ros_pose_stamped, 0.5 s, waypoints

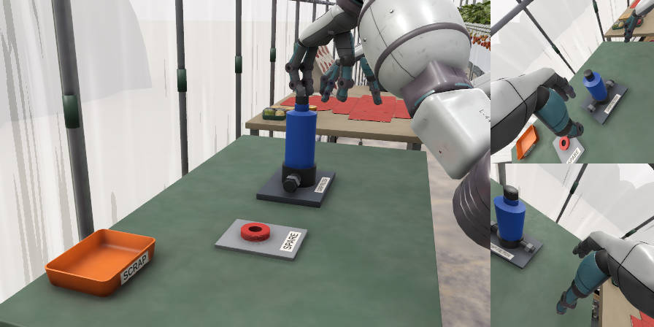R 670 -181 954, 0 0 -100, 100 0 0, 119, tips 21 -14 152, 30 130 154, 6 130 155. L 696 183 1027, -1 1 -100, -90 44 1, 68, tips 22 -13 153, 33 -99 155, 9 -103 154. Base. Camera 556 1124 1171, 29 -91 -31, -95 -31 1
right_pose: {position: {x: 0.6696, y: -0.1807, z: 0.9540}, orientation: {x: 0.707, y: 0.707, z: -0.001, w: 0.001}}
right_gripper: {position: 0.1190}
right_thumb: {thumb_x: 0.0212, thumb_y: -0.0136, thumb_z: 0.1519}
right_index: {index_x: 0.0300, index_y: 0.1296, index_z: 0.1536}
right_middle: {middle_x: 0.0057, middle_y: 0.1303, middle_z: 0.1545}
left_pose: {position: {x: 0.6963, y: 0.1828, z: 1.0275}, orientation: {x: 0.527, y: -0.850, z: -0.004, w: 0.002}}
left_gripper: {position: 0.0678}
left_thumb: {thumb_x: 0.0218, thumb_y: -0.0127, thumb_z: 0.1535}
left_index: {index_x: 0.0334, index_y: -0.0991, index_z: 0.1547}
left_middle: {middle_x: 0.0086, middle_y: -0.1027, middle_z: 0.1545}
base: {forward: 0.0000, left: 0.0000, turn_left: 0.000}

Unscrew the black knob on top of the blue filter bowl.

right_pose: {position: {x: 0.6696, y: -0.1808, z: 0.9540}, orientation: {x: 0.707, y: 0.707, z: 0.000, w: 0.000}}
right_thumb: {thumb_x: 0.0212, thumb_y: -0.0135, thumb_z: 0.1519}
left_pose: {position: {x: 0.7403, y: 0.0970, z: 1.0362}, orientation: {x: 0.373, y: -0.928, z: -0.001, w: 0.003}}
left_gripper: {position: 0.0510}
left_thumb: {thumb_x: 0.0217, thumb_y: -0.0226, thumb_z: 0.1535}
left_index: {index_x: 0.0334, index_y: -0.0929, index_z: 0.1546}
left_middle: {middle_x: 0.0086, middle_y: -0.0930, middle_z: 0.1545}
base: {forward: 0.0002, left: 0.0000, turn_left: 0.000}
